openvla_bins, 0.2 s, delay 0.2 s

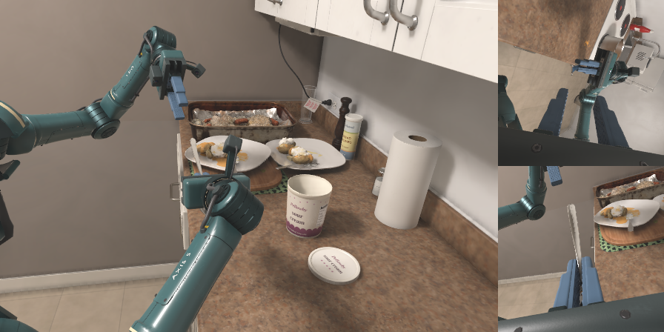R -91 25 710, -35 -17 92, 94 -5 35, 6. L -148 -126 787, 32 84 -45, 31 -54 -78, 34. Camera 1447, 5 -90 -44

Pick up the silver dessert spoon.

128 127 127 128 128 128 0 128 129 127 128 128 128 79
